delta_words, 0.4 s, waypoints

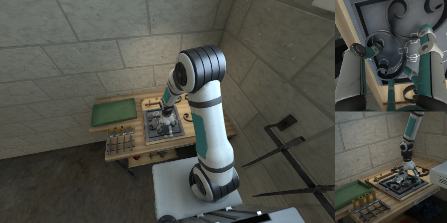R -6 785 458, 0 100 0, 78 1 62, 78, tips 0 -50 146, 94 -31 143, 22 31 146, -30 43 146, -89 -29 145. Base. Camera 854, 0 80 60, 100 0 0

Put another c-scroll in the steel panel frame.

R down 13 near 1 tipaway 0 close 13t500519496i500500500m491486495r510486497l500500500 B500500500
